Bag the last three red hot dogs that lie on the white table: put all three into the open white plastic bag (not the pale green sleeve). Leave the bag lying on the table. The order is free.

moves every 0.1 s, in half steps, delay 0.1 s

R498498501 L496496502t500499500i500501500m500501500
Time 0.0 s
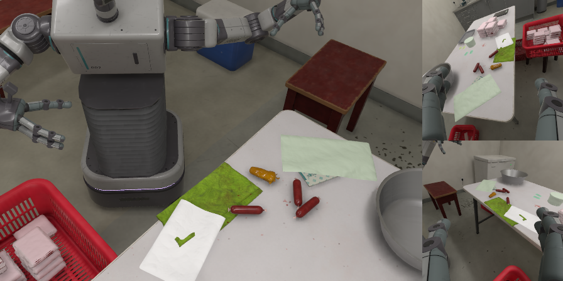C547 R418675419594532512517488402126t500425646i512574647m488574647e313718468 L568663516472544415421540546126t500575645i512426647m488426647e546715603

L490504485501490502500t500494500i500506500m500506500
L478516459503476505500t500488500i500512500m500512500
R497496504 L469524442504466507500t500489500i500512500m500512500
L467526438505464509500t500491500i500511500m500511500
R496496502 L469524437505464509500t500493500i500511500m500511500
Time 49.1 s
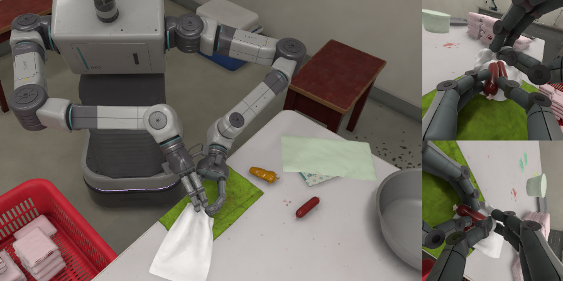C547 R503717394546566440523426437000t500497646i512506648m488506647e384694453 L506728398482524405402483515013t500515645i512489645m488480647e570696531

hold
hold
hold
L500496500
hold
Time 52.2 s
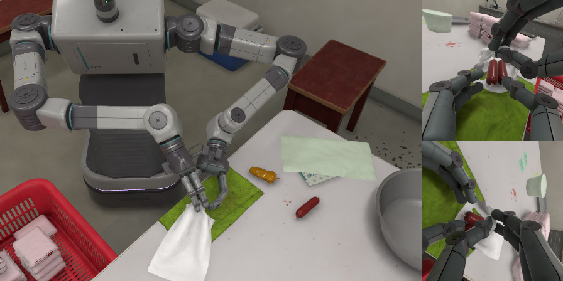C547 R503717394546565440523426437000t500497646i512506648m488506647e384694453 L507727405481527406402486516027t500523646i512479647m488478647e571693540

L511482537
hold
hold
hold
hold
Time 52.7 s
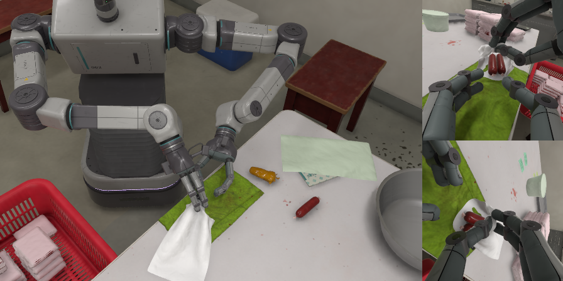C547 R503717394546566440523426437000t500497646i512506648m488506647e384695453 L509724412476531408403488521027t500523646i512479647m488478647e572691546

hold
hold
L518490508505506493500t500501500i500498500m500499500
L539480513511510487500t500504500i500496500m500496500
L551472514512512484500
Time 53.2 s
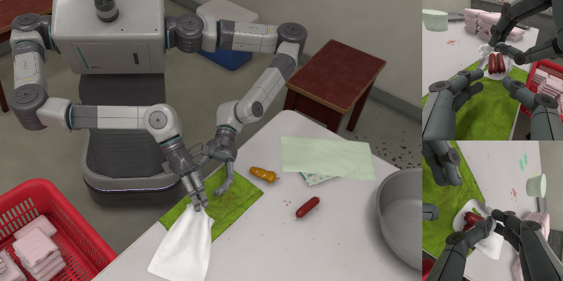C547 R503717394546565440523426437000t500497646i512506648m488506647e384695453 L511724412475533409403490523028t500523646i512478647m488478647e572690547

L557470517513516482500
L565466520514518479500
L569464518515520478500
L575468517519522476500
L583478515517520477500
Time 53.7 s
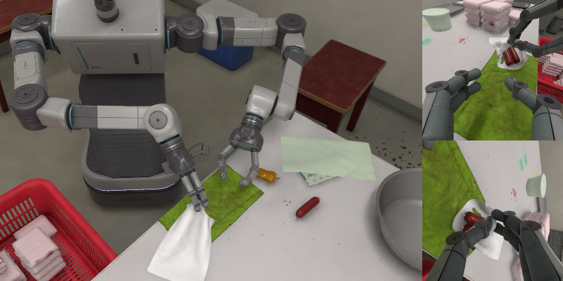C547 R503717394546565440523426437000t500497646i512506648m488506647e384694453 L527717416471549418406502535035t500527646i512475647m488475647e571687555

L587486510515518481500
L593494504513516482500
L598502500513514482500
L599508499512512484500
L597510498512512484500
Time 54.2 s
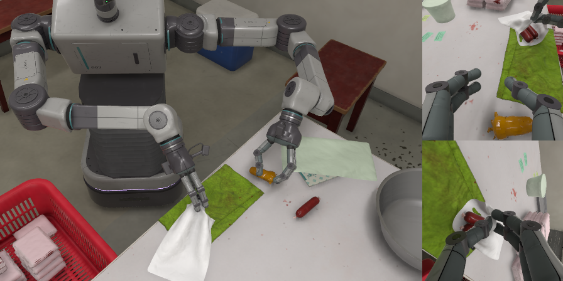C547 R503717394546565440523426437000t500497646i512506648m488506647e384695453 L552715418469565431415512551035t500527646i512475647m488474647e571687553

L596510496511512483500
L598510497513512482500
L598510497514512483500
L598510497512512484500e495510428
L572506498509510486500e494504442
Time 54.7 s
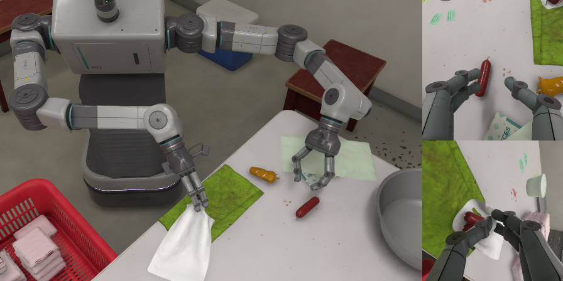C547 R503717394546565440523426437000t500497646i512506648m488506647e384695453 L581720417471578444425517563035t500527646i512475647m488474647e571691538

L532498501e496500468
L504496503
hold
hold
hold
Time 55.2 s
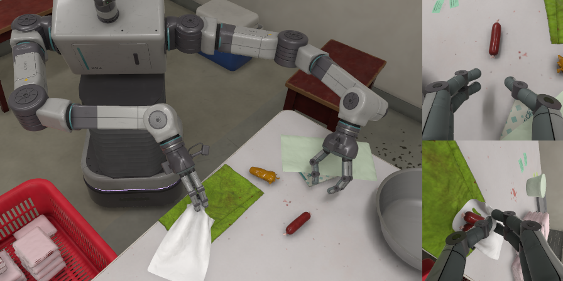C547 R503717394546565440523426437000t500497646i512506648m488506647e384695453 L588721417473581447428519566035t500527646i512475647m488474647e571691536

hold
L480506475
L462516450
L452522435
L455520438
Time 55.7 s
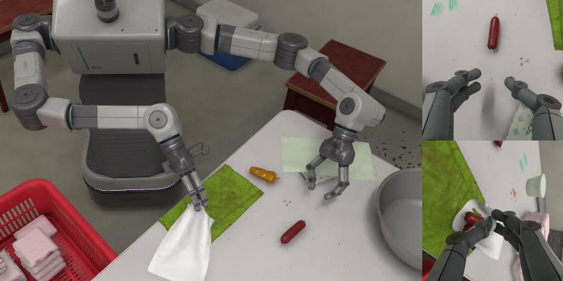C547 R503717394546565440523426437000t500497646i512506648m488506647e384695453 L583724410473581447428519566035t500527646i512475647m488474647e569692529

L456520444
L463524452497498499500
L471528468
L482528483
L491516496
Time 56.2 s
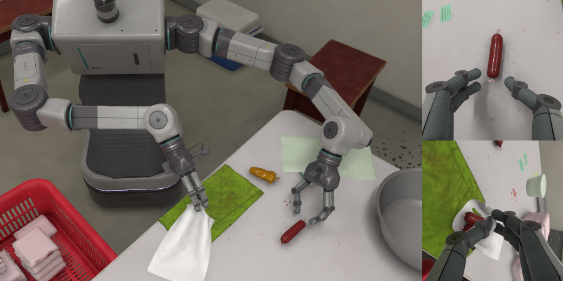C547 R503717394546565440523426437000t500497646i512506648m488506647e384695453 L574732397474580447427520565035t500527646i512475647m488474647e567695520

hold
hold
hold
L492496493502498499500
L485494485t500497500i500503500m500503500
